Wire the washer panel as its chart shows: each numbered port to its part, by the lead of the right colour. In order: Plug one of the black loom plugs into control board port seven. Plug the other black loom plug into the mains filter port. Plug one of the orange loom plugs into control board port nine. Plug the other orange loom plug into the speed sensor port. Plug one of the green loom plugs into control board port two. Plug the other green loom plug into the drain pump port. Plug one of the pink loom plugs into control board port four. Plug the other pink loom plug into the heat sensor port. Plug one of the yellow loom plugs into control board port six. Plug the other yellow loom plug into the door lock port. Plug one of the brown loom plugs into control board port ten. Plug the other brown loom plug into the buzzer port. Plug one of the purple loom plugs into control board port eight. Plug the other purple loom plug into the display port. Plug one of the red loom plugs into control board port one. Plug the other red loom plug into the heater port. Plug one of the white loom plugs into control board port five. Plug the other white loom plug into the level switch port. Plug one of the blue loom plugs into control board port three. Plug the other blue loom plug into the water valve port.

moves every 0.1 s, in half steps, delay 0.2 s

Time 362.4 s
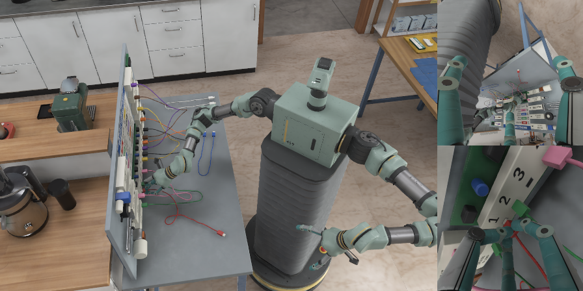C548 R401852496423562488562578510004t500497640i513503645m486502645e468806570 L576804401459585533479527406142t500582647i571459647m429459647e669751393

R488498502
R484498501
R479498500t500511493i467485474
R477498501
R477500501
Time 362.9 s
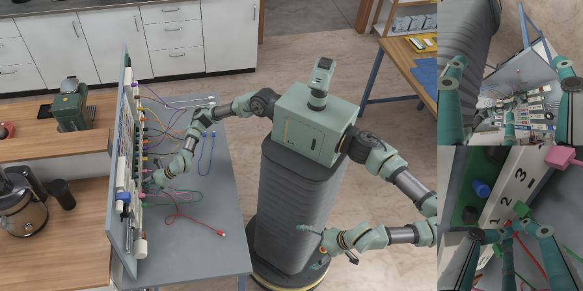C548 R401852496423563488562578510004t500498639i513503645m486503645e468806569 L576804401459585533479527406142t500582647i571459647m429459647e669751393

R484500501
R495498504t500511492i468485475
R504498505
hold
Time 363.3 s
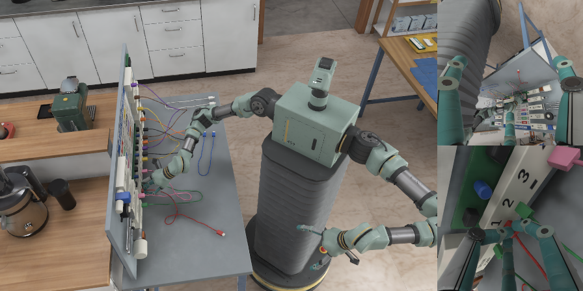C548 R400852496423563488562578510004t500498639i513503645m486503645e468806569 L576804401459585533479527406142t500582647i571459647m429459647e669751392

hold
R503498503
hold
hold
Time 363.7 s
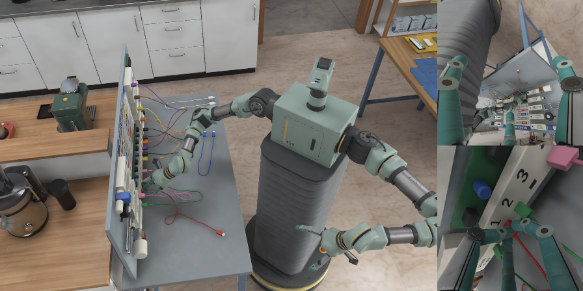C548 R400852496423562488562578509005t500497640i513503645m486502645e468806569 L575804401459585533479527406142t500582647i571459647m429459647e669751393

Rt500498499i484494490m516494491
Rt500489500i507504499m493504500
Rt500490498i507505499m493505499
Rt500489498i507506499m494506499
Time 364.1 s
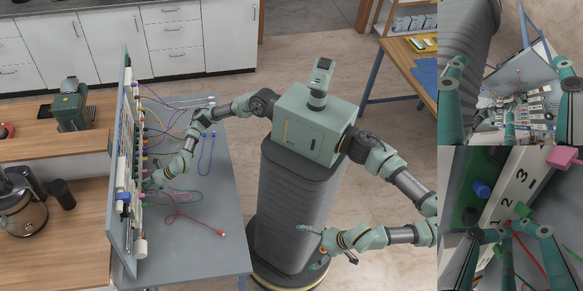C548 R400852496423562488562578509008t500494639i514502644m485501645e468806569 L575804401459585533479527406142t500582647i571459647m429459647e669751393

Rt500499501i509506501
Rt500504502i510506503m501500501
R501498504t500506502i510505505m503498501
Ri505500504m504497501
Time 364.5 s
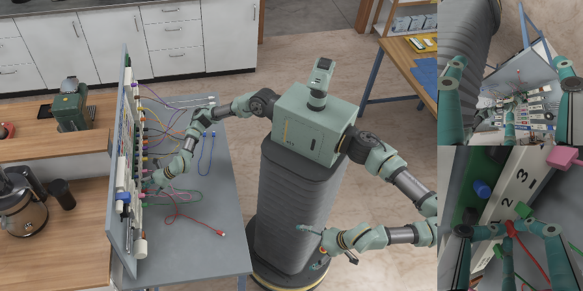C548 R400852496423562488561578509021t500487640i519507643m479507644e468806569 L575804401459585533479527406142t500582647i571459647m429459647e669751393

Rt500502500i501496503
Ri498493502
Ri496490500
Ri495490498
